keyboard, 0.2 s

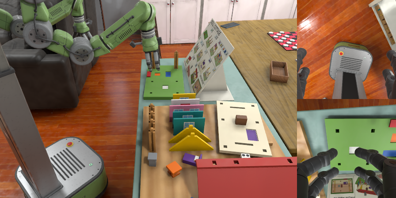R 5 528 1030, 14 99 0, 4 -1 100, 27, tips 18 -22 147, 18 22 147, -18 22 147, -18 -22 146. L -406 552 1365, 0 100 0, 82 0 -57, 126, tips 18 74 147, 18 -74 147, -18 -74 147, -18 74 147. Base. Camera 679, -2 57 82, 100 4 0

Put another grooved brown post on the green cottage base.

R> a2 s56
